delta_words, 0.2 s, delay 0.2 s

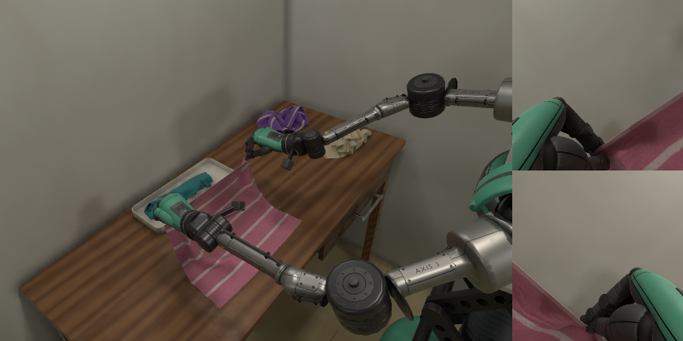R -46 724 986, -51 81 30, -70 -59 40, 0, tips 16 47 125, 26 47 125, 6 47 126, -10 43 56, -22 42 51. L -244 719 727, -43 81 41, 57 59 -57, 0, tips 13 -39 125, 19 -49 125, 7 -49 127, -10 -43 56, -22 -42 51. Base. Camera 1708, -2 62 78, 100 4 0

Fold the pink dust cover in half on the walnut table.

R left 31 down 33 away 21 tipaway 0t503529485i492488494m499486492r500500500l501499500 L left 33 down 33 away 19 tipaway 0 open 1t505469486i501513494m497516490r500500500l500500500 B500500500
